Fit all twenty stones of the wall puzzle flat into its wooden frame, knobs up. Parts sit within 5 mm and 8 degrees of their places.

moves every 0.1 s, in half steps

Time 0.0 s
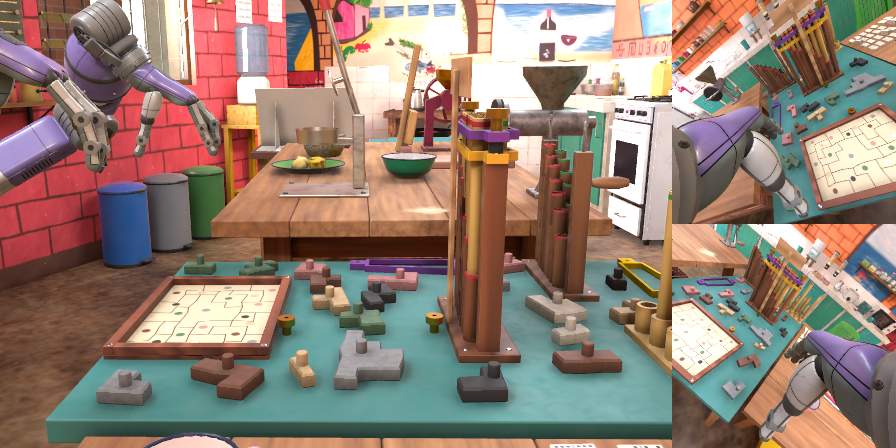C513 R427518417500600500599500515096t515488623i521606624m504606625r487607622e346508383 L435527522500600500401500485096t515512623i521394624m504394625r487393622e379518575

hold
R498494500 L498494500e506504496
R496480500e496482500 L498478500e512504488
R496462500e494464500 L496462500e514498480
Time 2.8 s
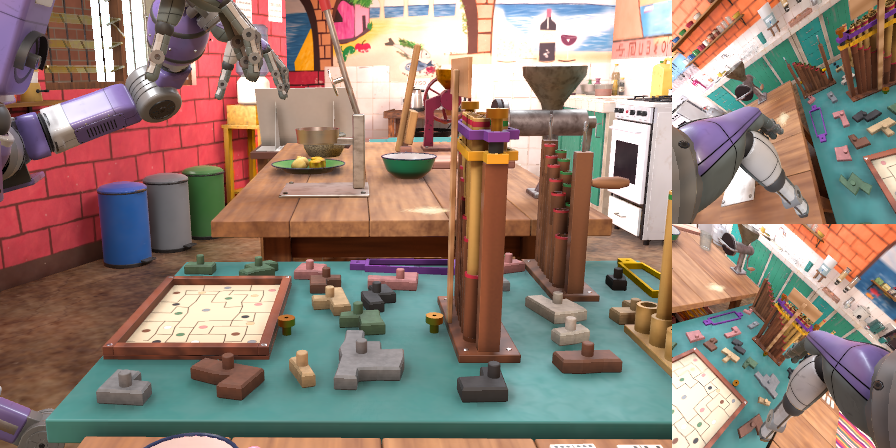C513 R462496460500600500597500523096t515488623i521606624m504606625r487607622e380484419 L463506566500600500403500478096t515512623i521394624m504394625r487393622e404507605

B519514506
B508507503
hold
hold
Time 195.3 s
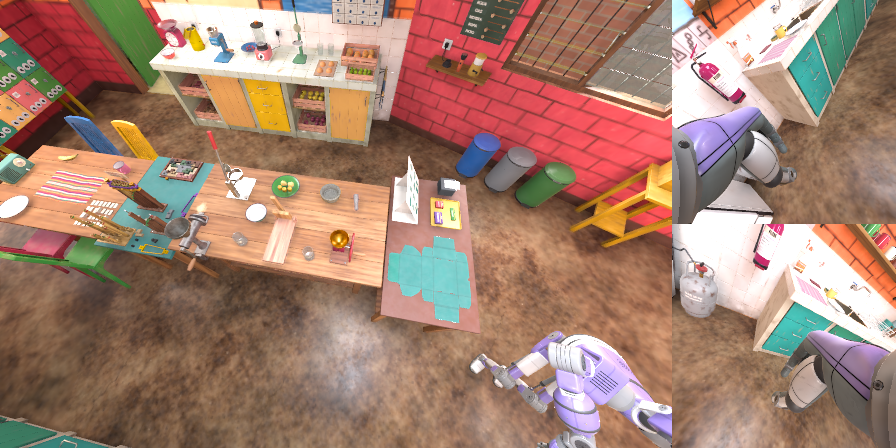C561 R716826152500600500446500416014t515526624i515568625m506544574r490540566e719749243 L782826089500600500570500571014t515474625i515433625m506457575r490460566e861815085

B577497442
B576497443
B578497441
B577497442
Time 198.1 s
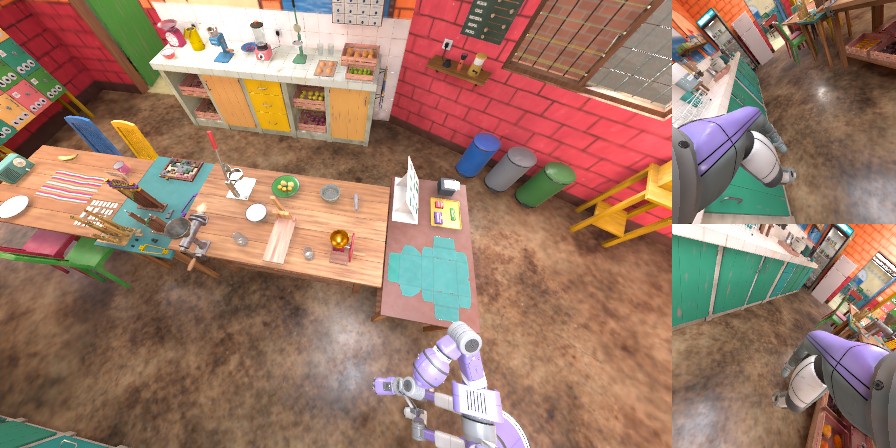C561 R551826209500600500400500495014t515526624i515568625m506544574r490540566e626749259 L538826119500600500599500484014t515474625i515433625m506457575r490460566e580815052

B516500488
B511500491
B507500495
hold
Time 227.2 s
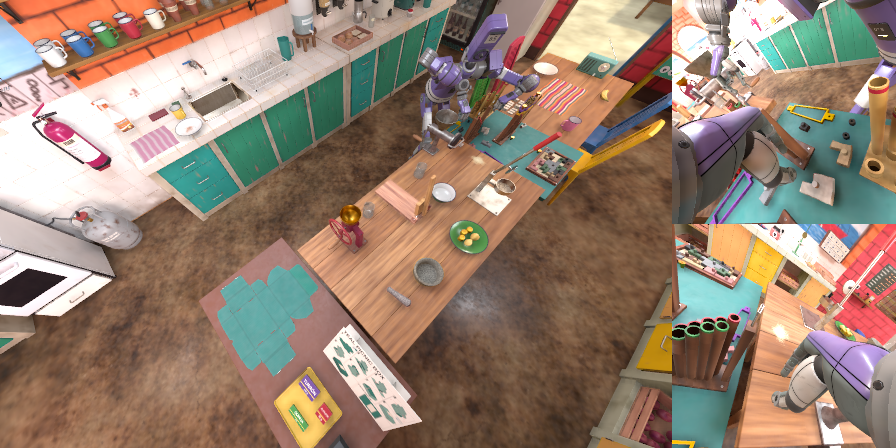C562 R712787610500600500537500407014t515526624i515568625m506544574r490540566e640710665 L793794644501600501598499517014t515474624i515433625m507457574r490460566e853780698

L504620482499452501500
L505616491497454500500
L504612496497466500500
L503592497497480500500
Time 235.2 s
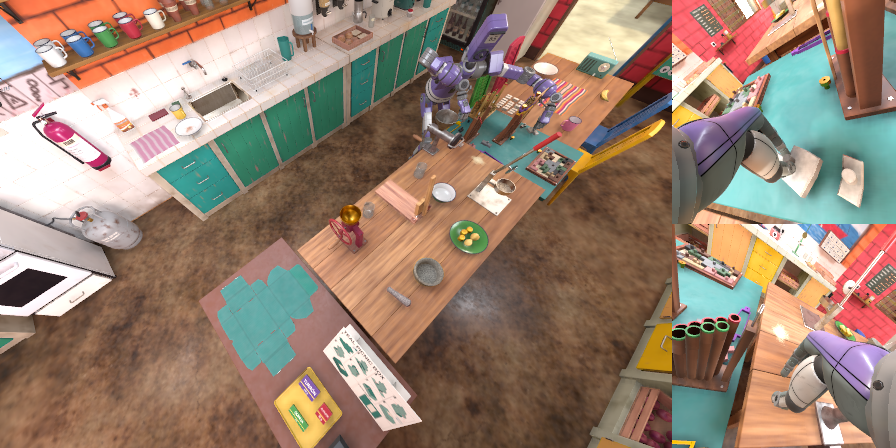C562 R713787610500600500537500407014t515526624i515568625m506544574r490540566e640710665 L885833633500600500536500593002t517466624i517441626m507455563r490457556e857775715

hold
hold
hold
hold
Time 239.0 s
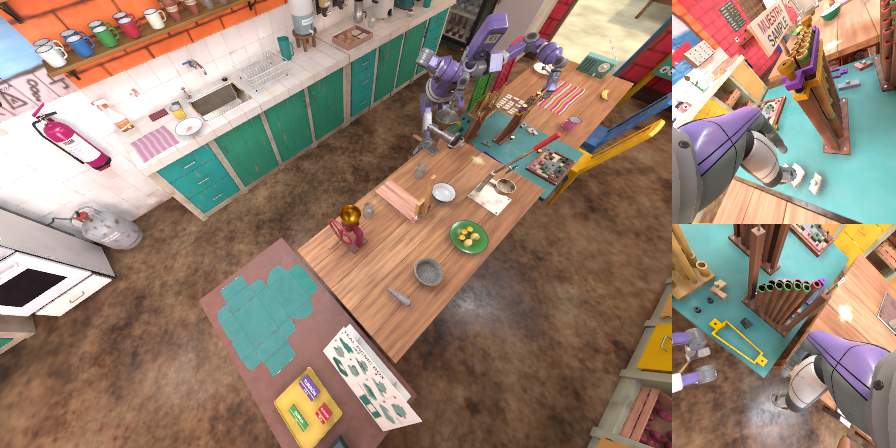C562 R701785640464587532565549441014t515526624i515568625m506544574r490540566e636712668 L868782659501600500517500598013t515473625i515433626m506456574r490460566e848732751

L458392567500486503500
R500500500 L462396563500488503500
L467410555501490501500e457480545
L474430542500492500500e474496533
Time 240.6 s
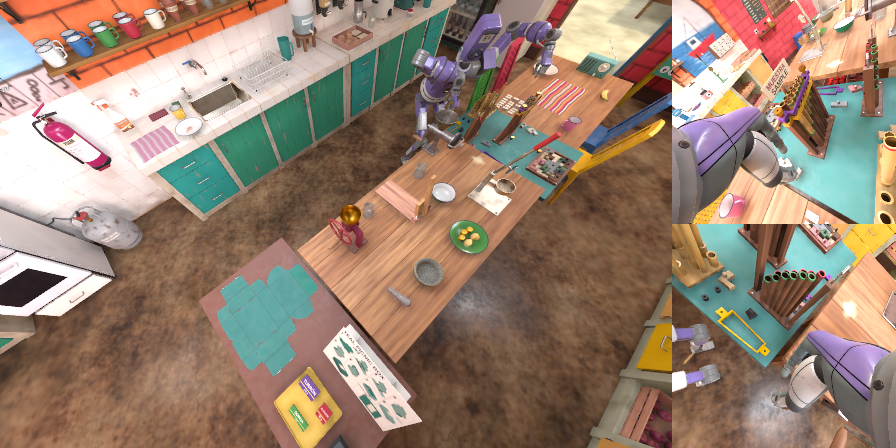C562 R692786641461587531567550445014t515526624i515568625m506544574r490540566e627711665 L847755683500600500501500600013t515473625i515433626m506456574r490460566e820725772

B490465520
B490466519
B490469518
B491473516
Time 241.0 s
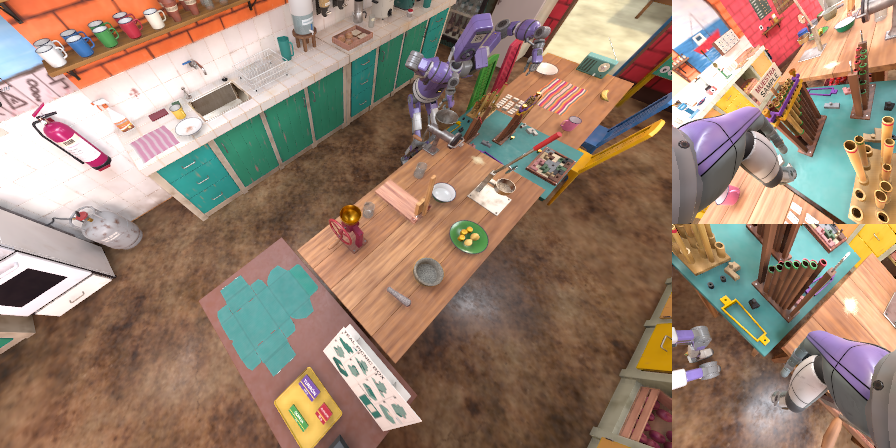C562 R682786640460587529570550449014t515526624i515568625m506544574r490540566e616711660 L835754692500600500495500600013t515473625i515433626m506456574r490460566e803725779

B493478513
B495484509
B497492505
B497497503
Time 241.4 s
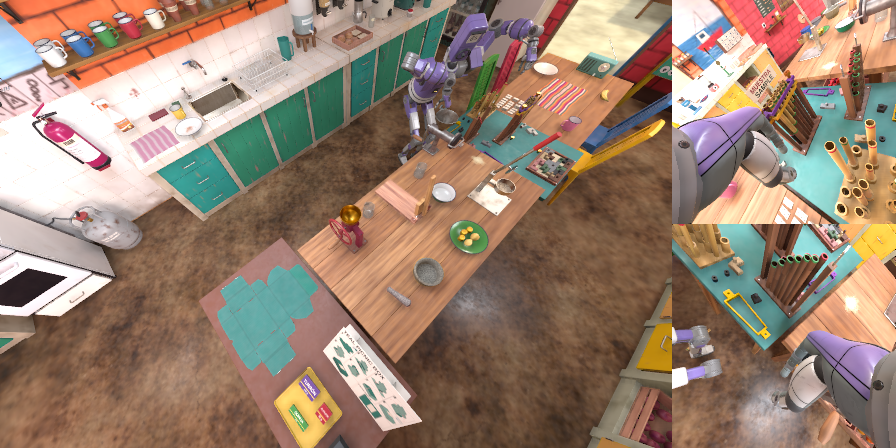C562 R677786640459587528572550451014t515526624i515568625m506544574r490540566e611712658 L828754696500600500492500600013t515473625i515433626m506456574r490460566e794725782

B489496509
B477492520
B465486531
B454481540
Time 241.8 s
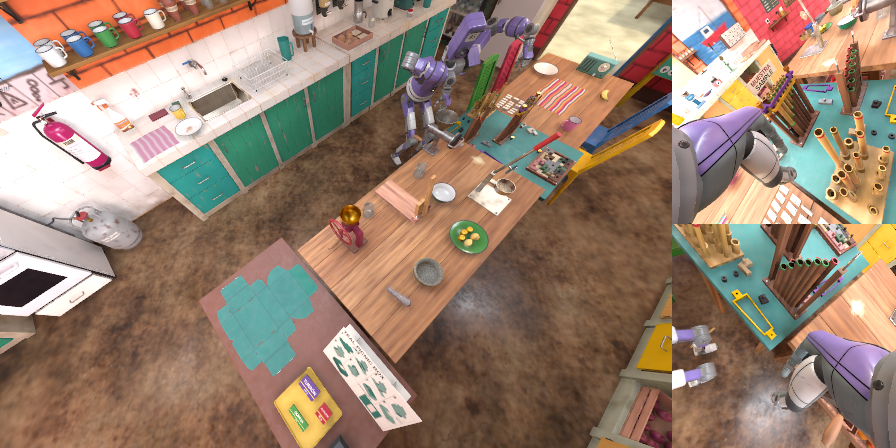C562 R678786646457587526574550455014t515526624i515568625m506544574r490540566e610711661 L826755709500600500487500599013t515473625i515433626m506456574r490460566e786724794

B446478546
B442476550
B440475552
B441475552
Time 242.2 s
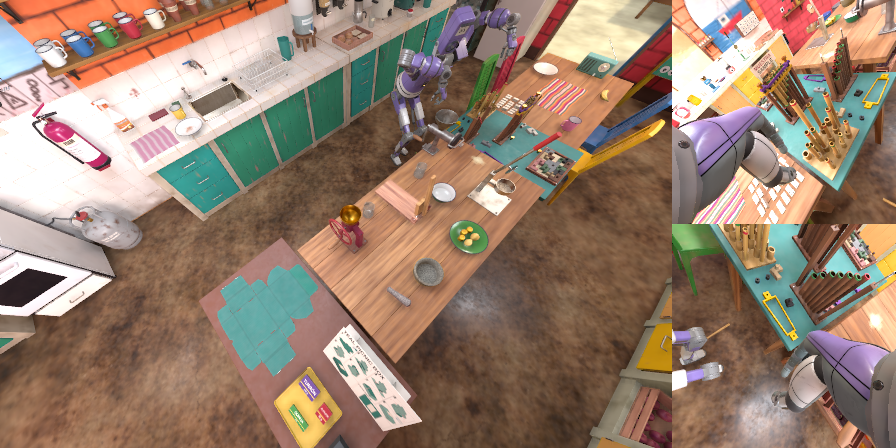C562 R673786664454587519580550466014t515526624i515568625m506544574r490540566e604711669 L810755748500600500473500596013t515473625i515433626m506456574r490460566e759725826

B444477549
B451480543
B460484535
B470488527
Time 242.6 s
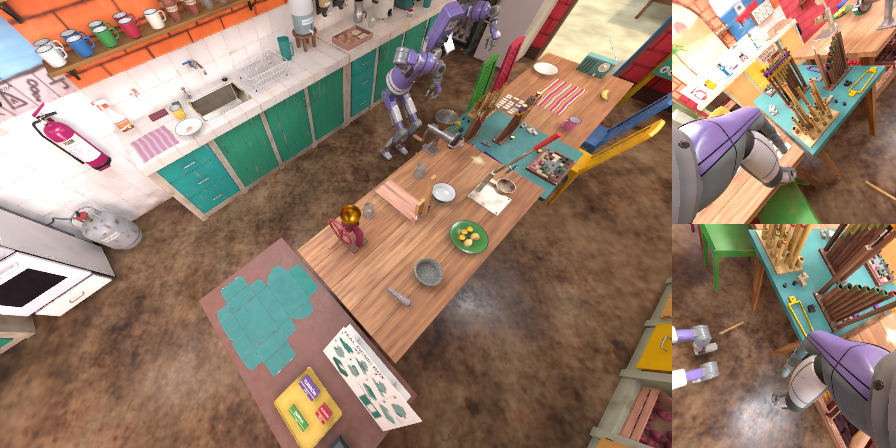C562 R667785679452587513584550476014t515526624i515568625m506544574r490540566e598711675 L792754781500600499461501592013t515473625i515433626m506456574r490460566e732725851

B482493516
hold
hold
L506502497501500501500
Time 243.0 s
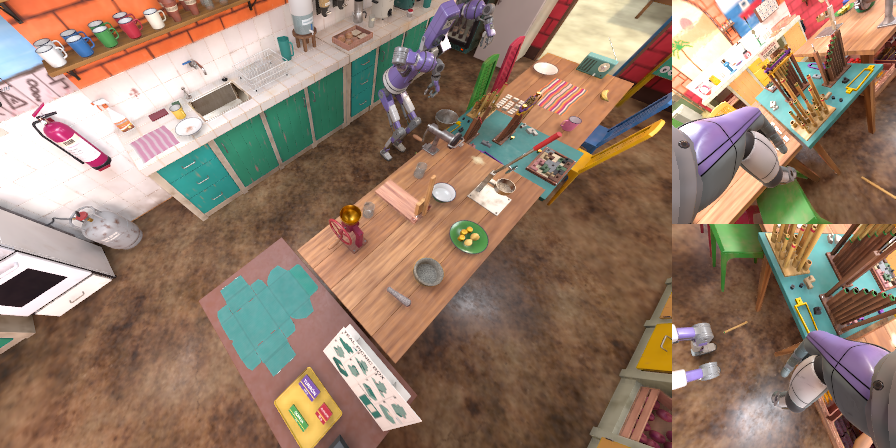C562 R665786682452587512584550479014t515526624i515568625m506544574r490540566e596712676 L788754787500600499458501591013t515473625i515433626m506456574r490460566e725725856

hold
hold
hold
hold
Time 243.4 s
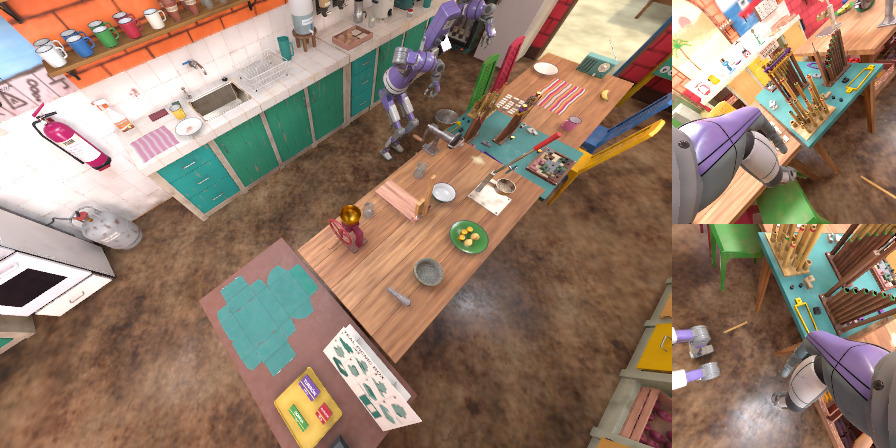C562 R666786682452587512584550479014t515526624i515568625m506544574r490540566e597712676 L788754787500600500458500591013t515473625i515433626m506456574r490460566e726724855

hold
Lt500502500i500496500m500500501
Lt500512502i500485502m499500514r500502508
Lt500526501i501476501m498484537r499495532
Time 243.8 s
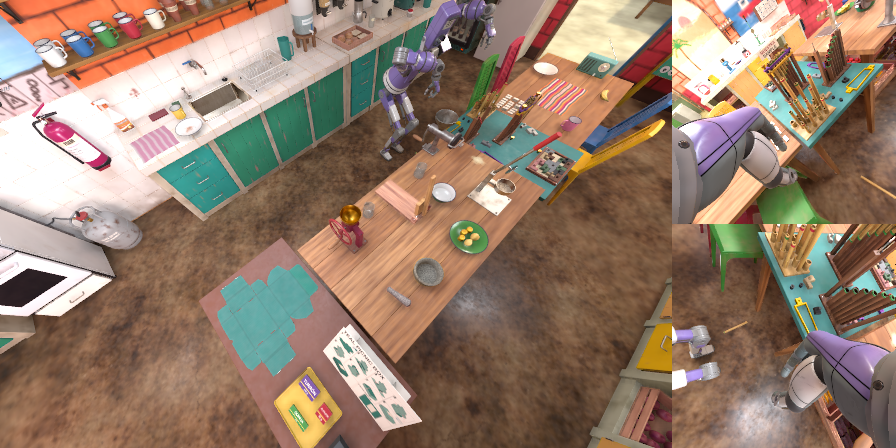C562 R666786682452587512584550479014t515526624i515568625m506544574r490540566e597712676 L788754787500600500458500591023t515479626i515424627m506457582r490461570e726724855

Lt500533499i504469499m497452548r498464553
Lt501528497i503475497m499441536r496436546
Li505484497m500451515r496440524
Lm501478500r501465504
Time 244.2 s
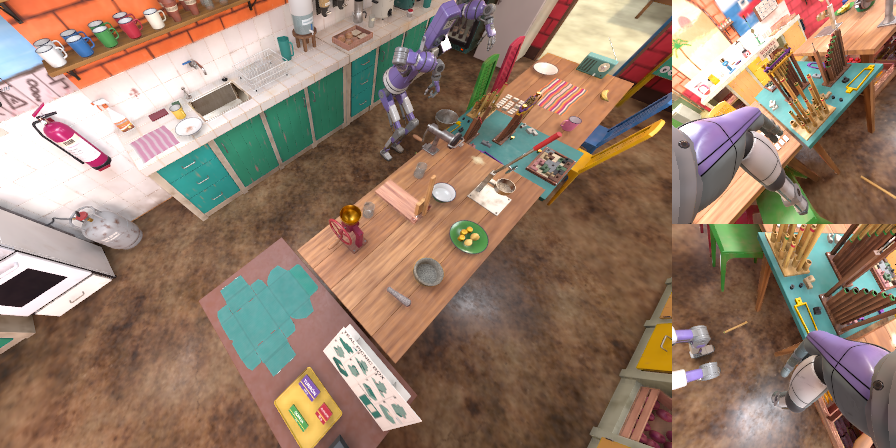C562 R666786682452587512584550479014t515526624i515568625m506544574r490540566e597712676 L788755787500600500458500591096t515511624i520395624m504398626r486401623e726724855

Lm500492499r501487498
Lt499500500i501501500m500501500r502498499
R504488487 L511508491500496500500t500494501i500507501m500507500r501506499
R509474473 L528520480500490500500t500489501i500512501m500513500r500511500
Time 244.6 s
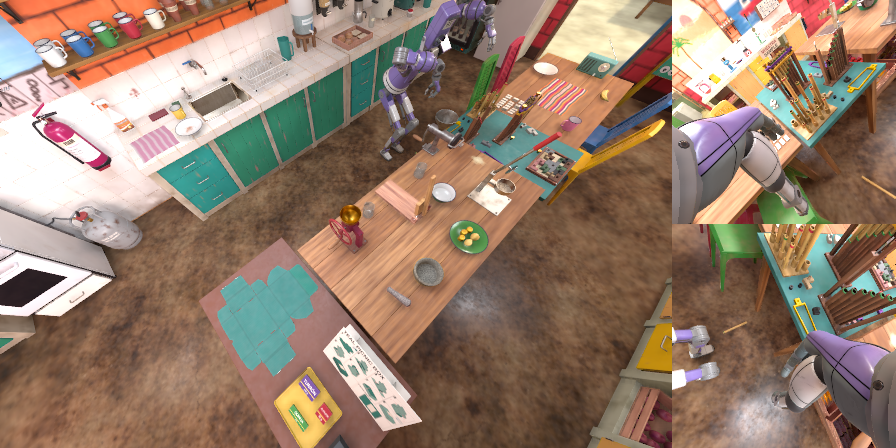C562 R666784680452587512584550479014t515526624i515568625m506544574r490540566e597711676 L790756786500600500456500590094t515509624i521399625m504400625r488399622e726724855

R517458456 L543544464500486500500t500488501i500514501m500512500r500511500
R521448443 L550568451500486500500t500488500i500512500m500513500r500511500
R520450444 L543594447500496500500t500488500i500512500m500512500r500511500
R515462459501498501500 L527608451500508497500t500488500i500511500m500512500r500511500e549522480
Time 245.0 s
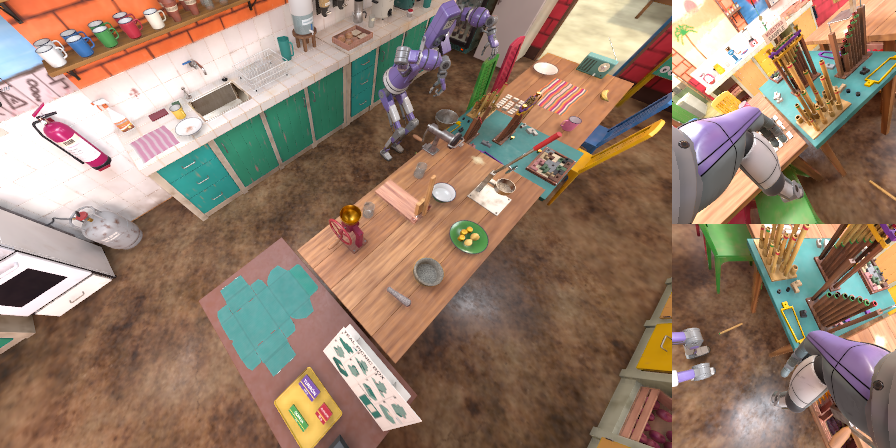C562 R670774670452587512584550479014t515526624i515568625m506544574r490540566e599710676 L799771776499600500451499587063t515493624i521415625m504416625r488413622e736725850

R508478477 L505616460500520497500t500488500i500510500m500505500r500511500e544534489
R503490491 L487620468499530499500t500496500i500505500m500505500r500505500e539542493
L475620471499536499500t500497500i500503500m500503500r500504500e538554498
L471620475500538500500t500501500m499500500e539552491
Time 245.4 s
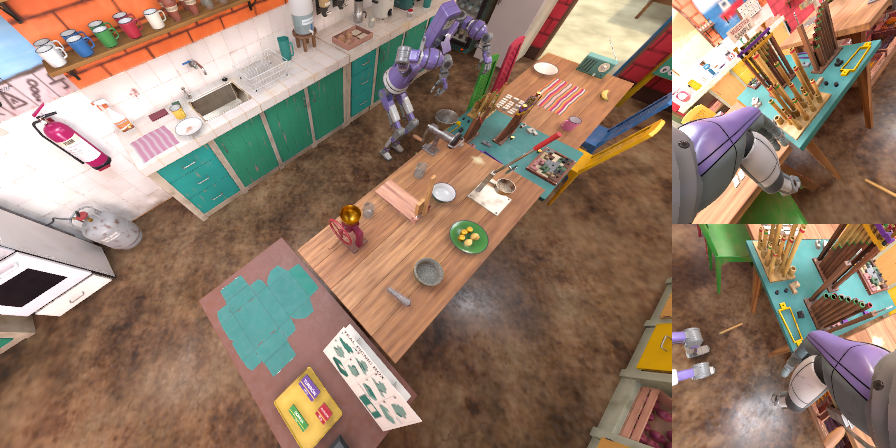C562 R671772668451586512584550480014t515526624i515568625m506544574r490540566e601710675 L796797769500600500472500596049t515486624i521422626m504422625r488421622e744733849

L471618475500540500500t500496500i500504500m500501500
L471616478500538500500t500498500i500501500m500501500
L471616478500538500500t500496500i500502500
L470618477500538500500t500499500i500499500
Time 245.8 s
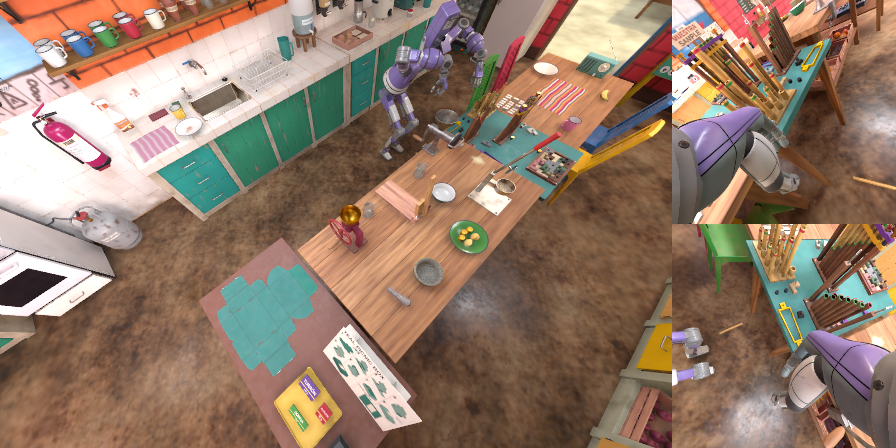C562 R671772668451586512584550480014t515526624i515568625m506544574r490540566e601710675 L790822764500600500500500600045t515483625i521425626m504423625r488422622e753745845

L471616475500538500500i500499500
L471616478500538500500
L471620478500540500500
L471616478499538499500
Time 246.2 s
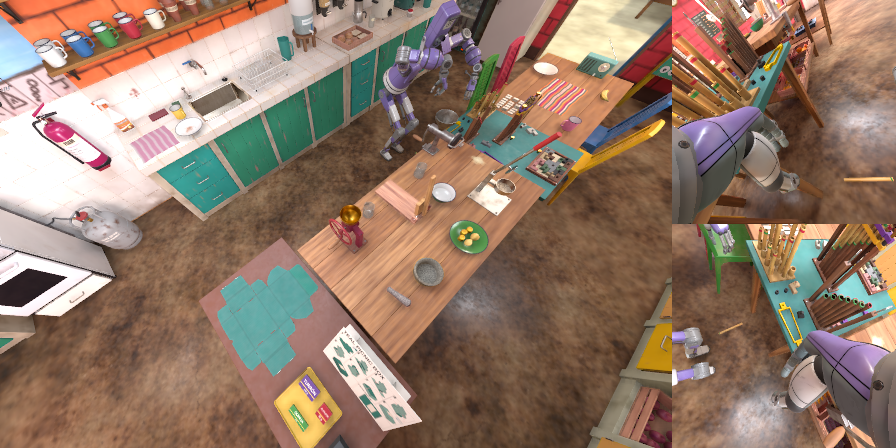C562 R671772668451586512584550480014t515526624i515568625m506544574r490540566e601710675 L784847759499600500529500596045t515483625i521424626m504423625r488422622e762760837

L470616477500538497500
L473614477500538497500
L474608478500536500500
L474598481500532500500
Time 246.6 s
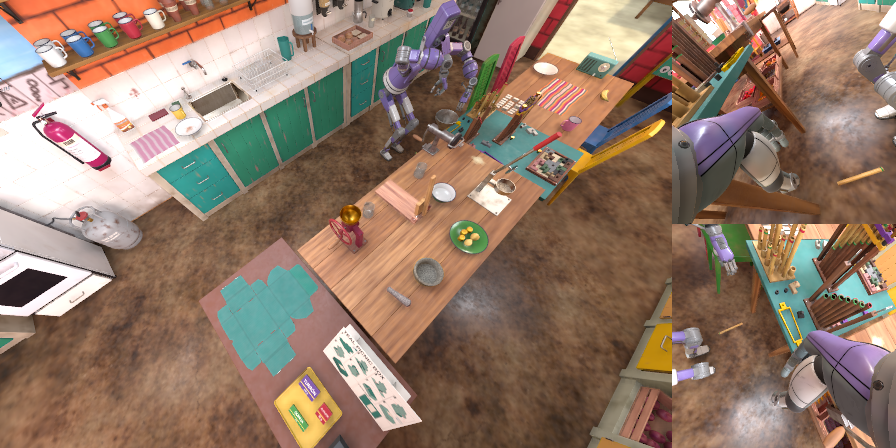C562 R671772668451586512584550480014t515526624i515568625m506544574r490540566e601710675 L779868755500600500551500586045t515483625i521424626m504423625r488422622e767777826

L480578483500526500500
L487554490501518499500
L493532493501510499500e502518477
hold
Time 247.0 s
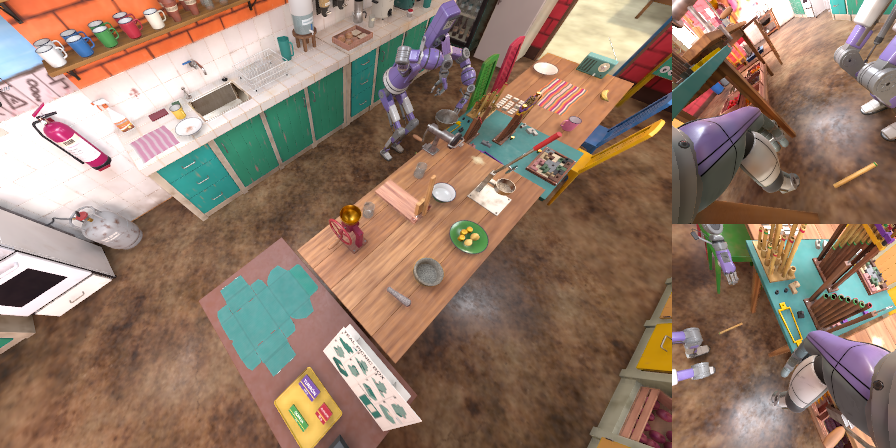C562 R671772668451586512584550480014t515526624i515568625m506544574r490540566e601710675 L776881752500600500563500578045t515483625i521424626m504423625r488422622e767787819

hold
L501498501500500500500
hold
L500500500
R500504500 L499504501
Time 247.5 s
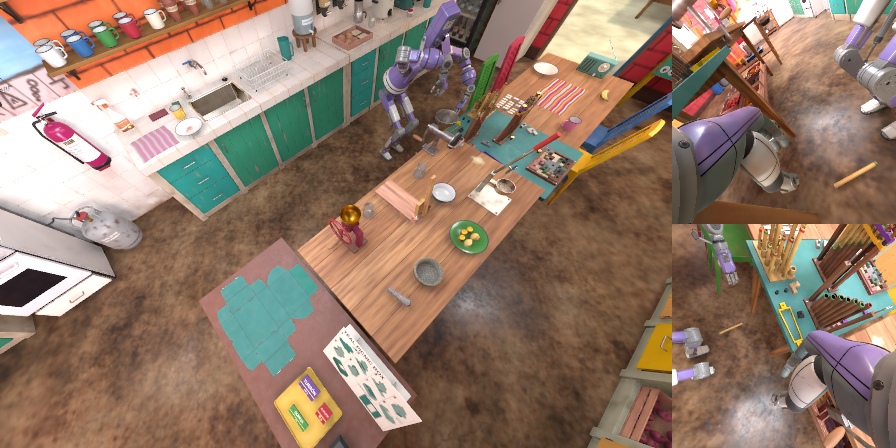C562 R671772668451586512584550480014t515526624i515568625m506544574r490540566e601710675 L776881752500600500563500578045t515483625i521424626m504423625r488422622e767787818

R500510500e499508499 L499510501e496516504
R500518500e500518497 L500518500e493528507
R501524499e500526497 L499526501e493536507
R501532499e500532497 L500532500e494540506
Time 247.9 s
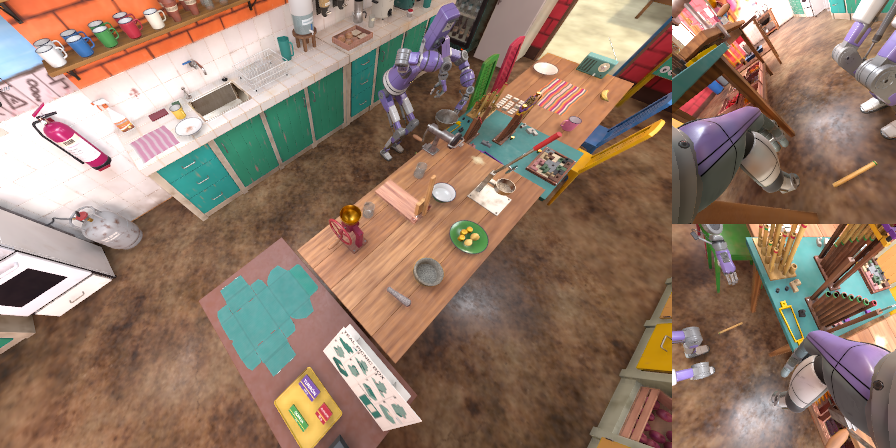C562 R671776668451586512584550480014t515526624i515568625m506544574r490540566e601713675 L775886752500600500563500578045t515483625i521424626m504423625r488422622e766792819

R500540500e500540494 L500540500e496546504
R500546500e498542493 L500546500e496552502
R500552500e501542493 L500552500e494556500
R500552500e501544493 L499552501e494554500
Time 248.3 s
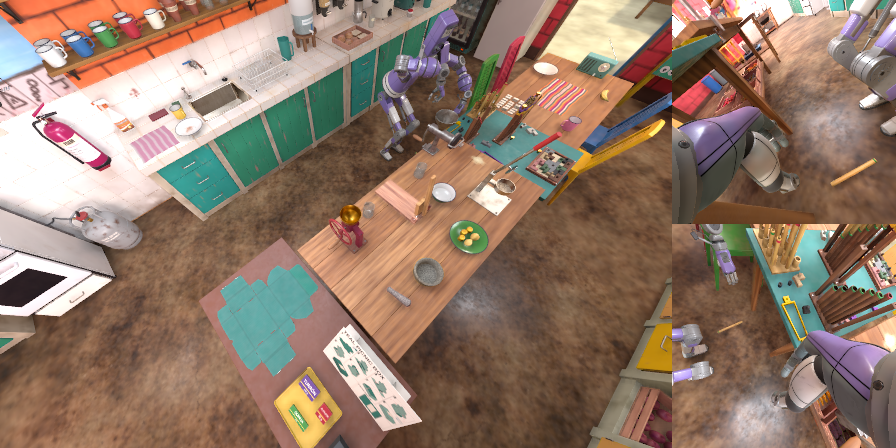C562 R671787668451586512584550480014t515526624i515568625m506544574r490540566e601722673 L775896752500600500563500578045t515483625i521424626m504423625r488422622e765803820

R501544499e500542494 L500544500e499546501
R500538500e500542494 L500538500500500500500e500542503
R500542500e500544494 L500542500e501544501
R500542500e500544494 L500542500e501544501
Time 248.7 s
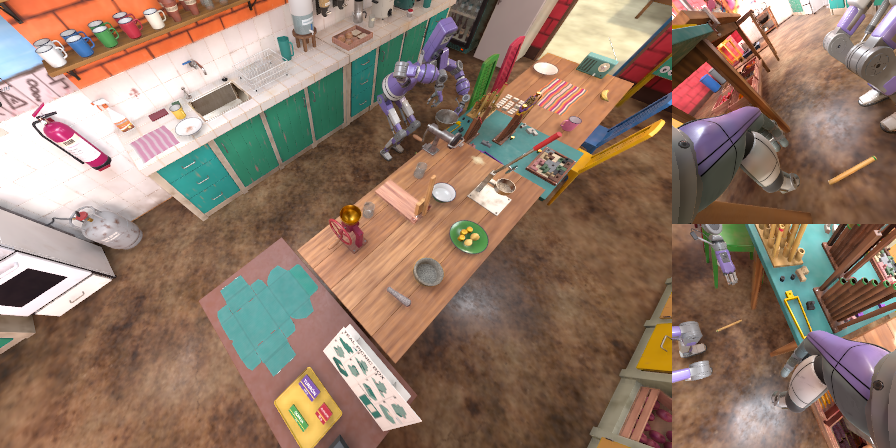C562 R671796667451586512584550480014t515526624i515568625m506544574r490540566e601731672 L775905752500600500563500578045t515483625i521424626m504423625r488422622e765812820

R500544500e501546493 L500542500e501546501
R500546500e500548492 L500546500e501548501
R501546499e500548492 L500546500e500546500
R501544499501500501500e501546493 L500544500e501544501
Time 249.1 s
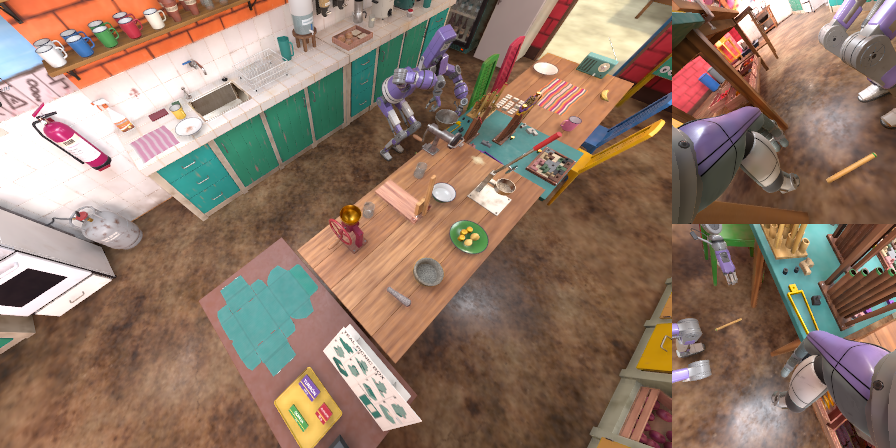C562 R671805667451586512584550480014t515526624i515568625m506544574r490540566e601741670 L775914752500600501563500578045t515483625i521424626m504423625r488422622e765822820

R499540499e500546494 L500540500e503542503
R500542500e498548493 L500544500e504544501
R500542500e498548493 L501542499e504542501
R500546500e498550493 L500546500e503544500
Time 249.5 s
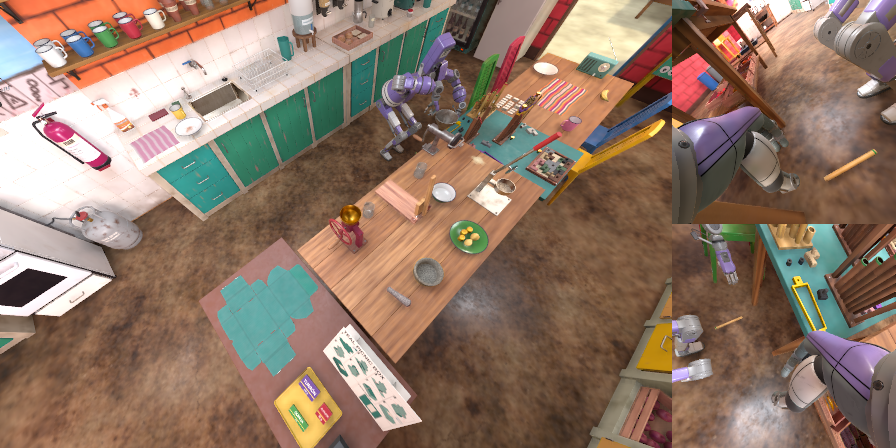C562 R671815667451586513584551480014t515526624i515568625m506544574r490540566e601751669 L775924752500600500563500578045t515483625i521424626m504423625r488422622e766832820

R500542500e498548493 L500542500e504542501
R500540500e498548493 L500540500e504540501
R500540500e498546493 L500540500e504540501
R500540500e498546493 L501540499e506540500
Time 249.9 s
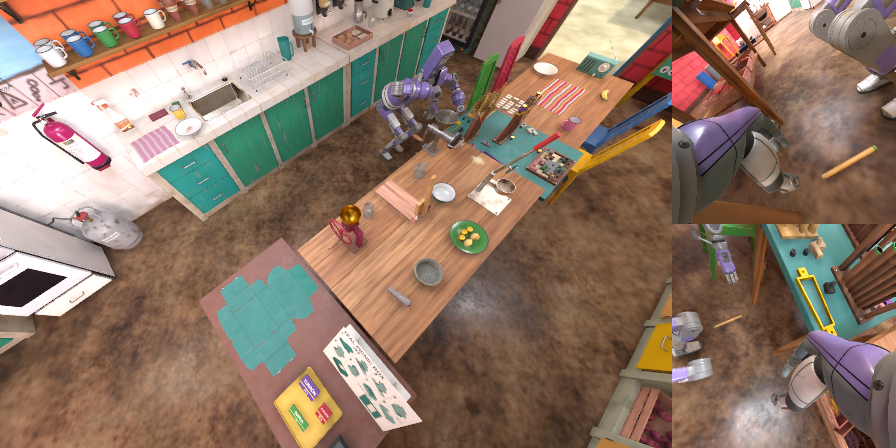C562 R671824667451586513584551480014t515526624i515568625m506544574r490540566e601762667 L775933752500600501563500578045t515483625i521424626m504423625r488422622e766840821

R501540499e498548493 L500542500e506540500
R500542500e498550493 L500542500e506540500
R500540500e497548494 L500538500e506536500
R500542500e497546494 L501540499e506538500
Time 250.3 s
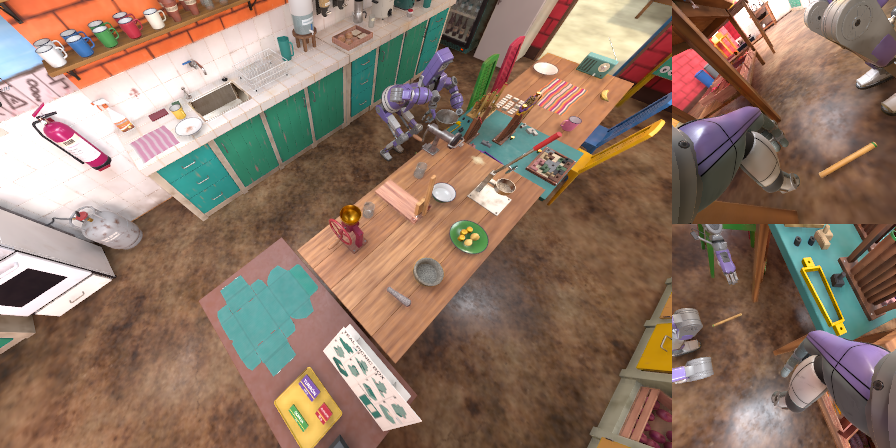C562 R671832667451586513584551480014t515526624i515568625m506544574r490540566e600772666 L775942752500600500563500578045t515483625i521424626m504423625r488422622e767848821

R500540500e498546496 L501540499e504538498
R499540501e497546494 L500542500e503538500
R499538501499500499500e497544494 L500538500e503536500
R500538500e498540496 L500540500e500538500
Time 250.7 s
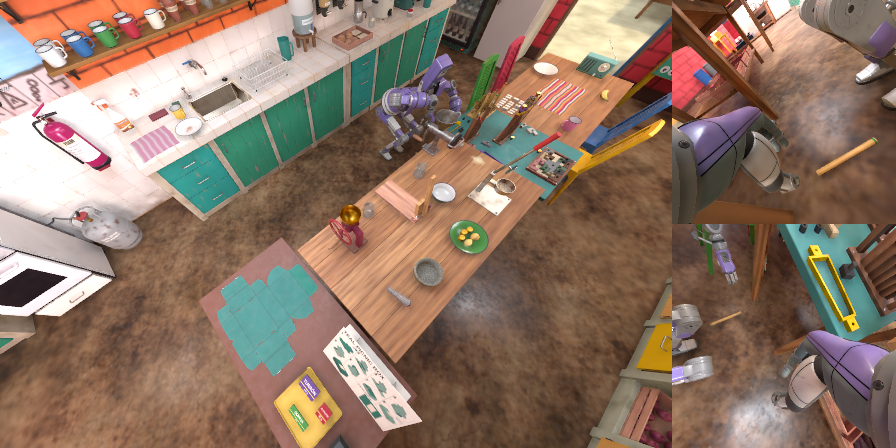C562 R671841667451587512584550480014t515526624i515568625m506544574r490540566e600782665 L776950752500600500563500578045t515483625i521424626m504423625r488422622e768856821

R500538500e498538496 L501538499e500540500
R499538501e498536496 L500538500e499538501
R499536501e500534497 L500536500e497538500
R499532501e500530497 L500532500499500499500e497534503
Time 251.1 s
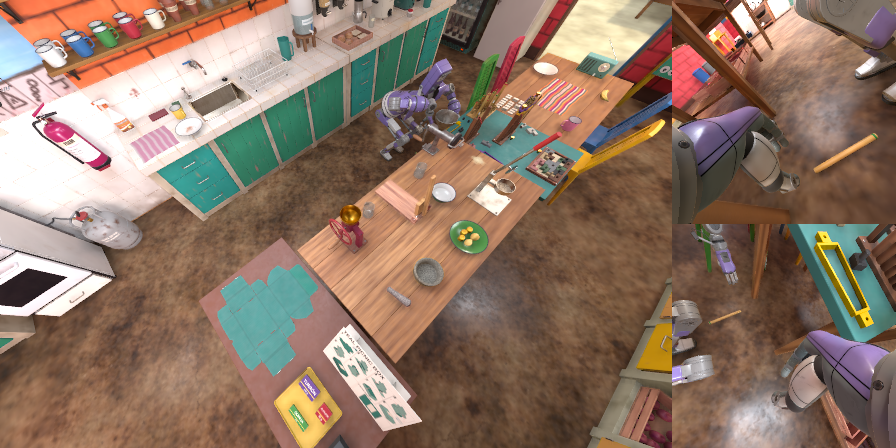C562 R671849667451587512584550480014t515526624i515568625m506544574r490540566e600789664 L776958752500600500563500578045t515483625i521424626m504423625r488422622e768865821

R499526501e500526500 L500526500e494530503
R500518500e500514500 L500518500e494524503
R500510500 L500510500e493518502
R500506500 L500506500e493512502
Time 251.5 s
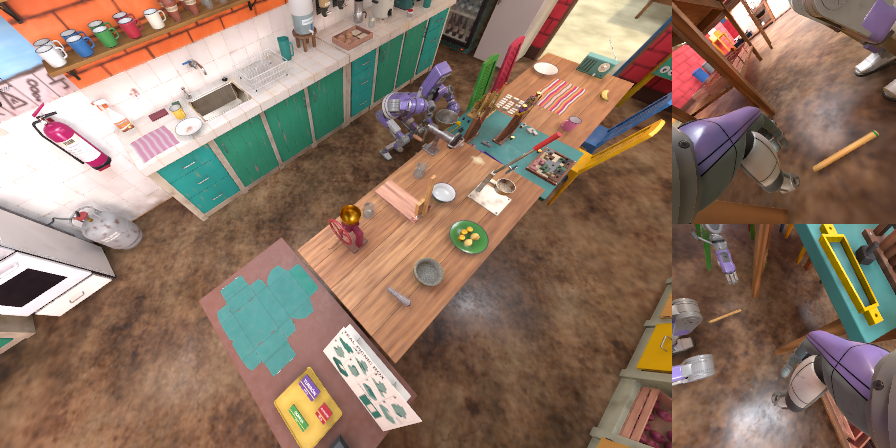C562 R671852668451586512584550480014t515526624i515568625m506544574r490540566e600793664 L776961752500600500563500578045t515483625i521424626m504423625r488422622e767870821

hold
hold
hold
L483518506t500496500i500504500m500505500r500505500
L465540511i500503500m500501500
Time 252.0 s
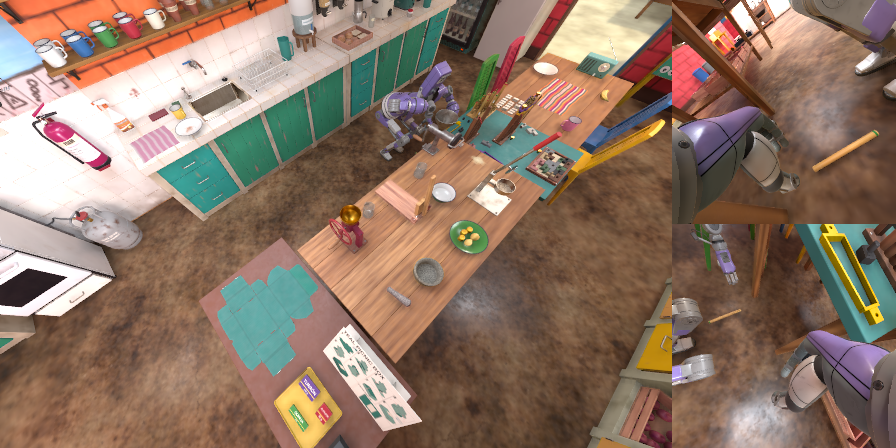C562 R671852668451587512584550480014t515526624i515568625m506544574r490540566e600793664 L775963753500600500563500578044t515483625i521424626m504424625r488423622e766871822

L442564517t500498500m500501500r500502500
L426582523t500499500i500502500m500501500r500502500
L414592526t500494499i500504499m500503500
L410598528t500499500i500501500m499500500
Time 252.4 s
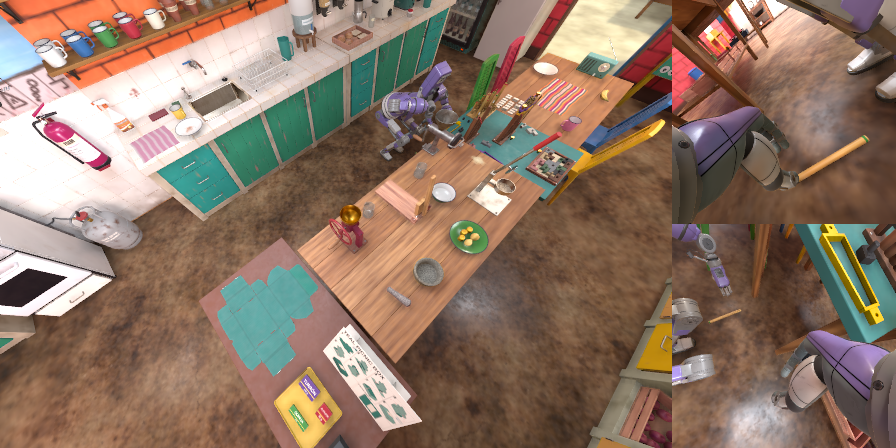C562 R671852668451587512584550480014t515526624i515568625m506544574r490540566e600793664 L760979757500600500563500578037t516479624i521428625m504426625r488427622e758881823

L410598528t500494499i500503500m500501500
L414596526t499502500i500499500m500501500
L414600526i500499500
L421600524
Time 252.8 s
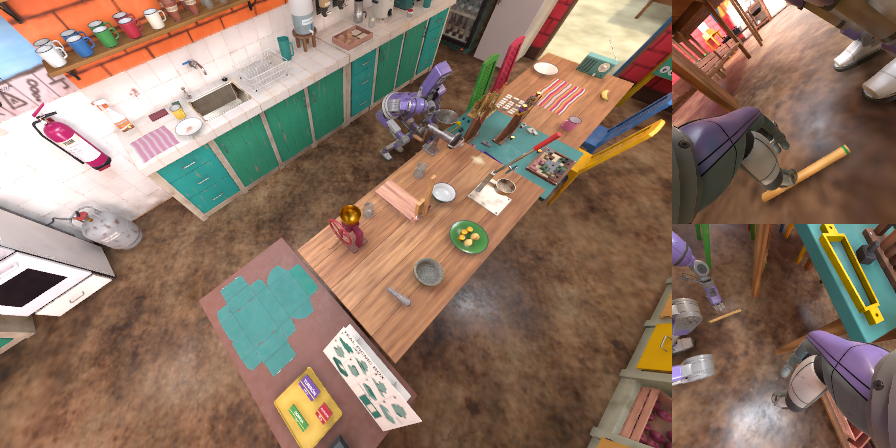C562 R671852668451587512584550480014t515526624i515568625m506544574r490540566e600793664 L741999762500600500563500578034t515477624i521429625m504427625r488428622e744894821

L437598520
L455592512
L473576508503502500500
L489554503
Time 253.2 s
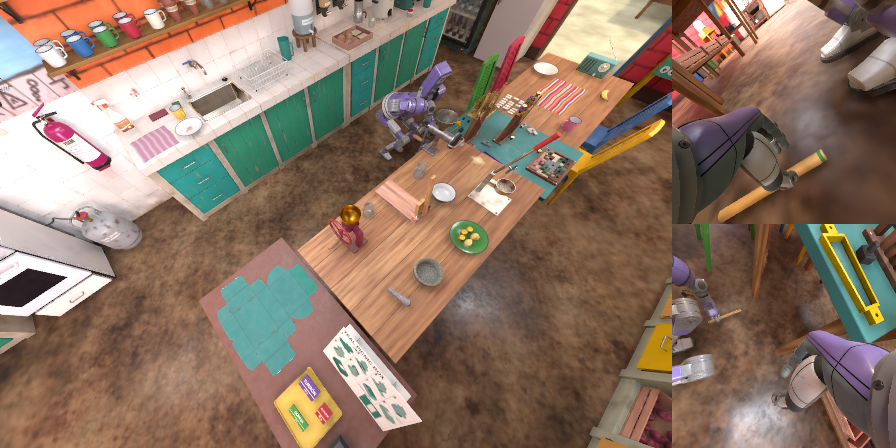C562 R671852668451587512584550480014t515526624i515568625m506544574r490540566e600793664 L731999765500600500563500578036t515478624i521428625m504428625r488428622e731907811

L499530501
hold
hold
hold
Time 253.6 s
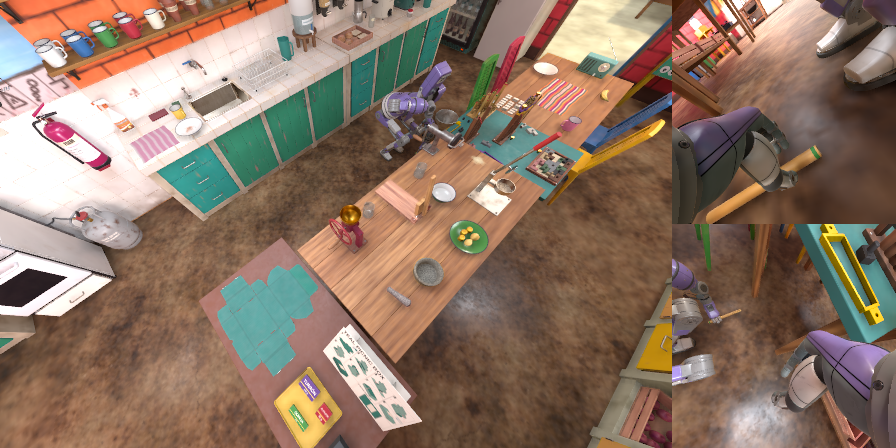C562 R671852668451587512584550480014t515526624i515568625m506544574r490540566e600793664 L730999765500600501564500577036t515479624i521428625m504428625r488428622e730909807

hold
hold
L501514499t500499500r500502500
L501528499t501495500i500503500m500501500
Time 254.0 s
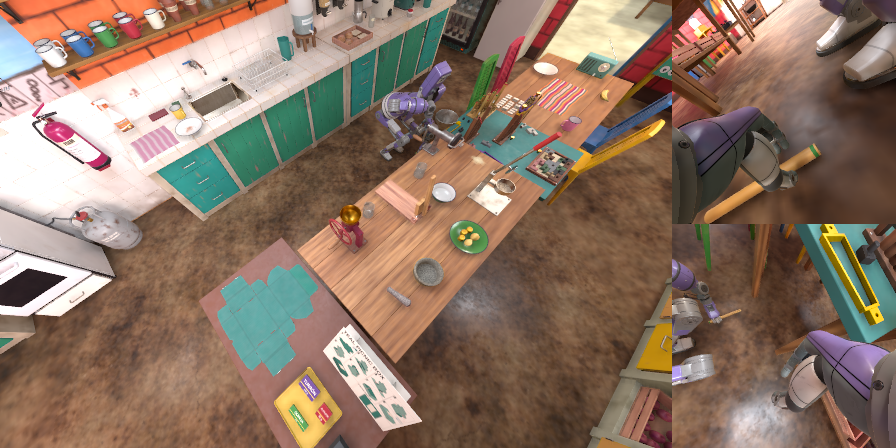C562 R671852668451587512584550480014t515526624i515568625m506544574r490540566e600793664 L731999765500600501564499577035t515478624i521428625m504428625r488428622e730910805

L501534499t500499500i500502500m500502500
L500528500t500498500m500501500
L497516500t500494499i500504499m500503500
L499506501500500500500t500499500i500501500m500500501
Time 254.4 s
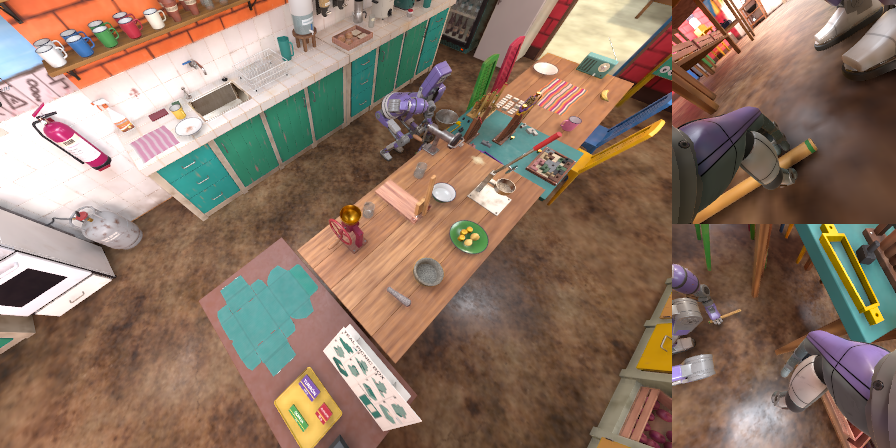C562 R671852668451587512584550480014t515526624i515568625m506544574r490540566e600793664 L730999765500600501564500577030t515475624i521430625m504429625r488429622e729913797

Lt500495500i500503500m500501500
Lt500504501i500498501
Lt500500501i500501500m500504499r500503500
Lt500497500i500505500m500509500r500509500
Lm500510500r500506500
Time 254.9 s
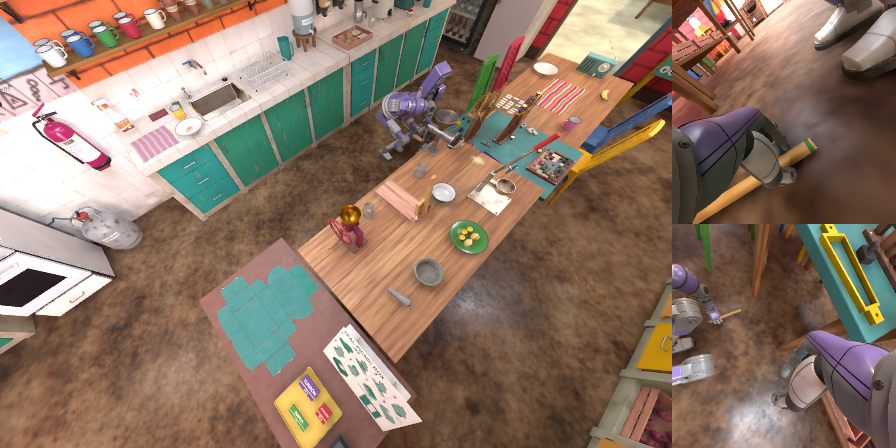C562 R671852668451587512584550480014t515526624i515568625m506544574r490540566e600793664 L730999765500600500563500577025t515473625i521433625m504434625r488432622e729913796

L500500500t500495500i500505500m500504500r500506500
Lt500496500i500505500m500503500r500504500
Lt500496499i500502499m500501499r500506500
Lt501489496i500506498m500504498
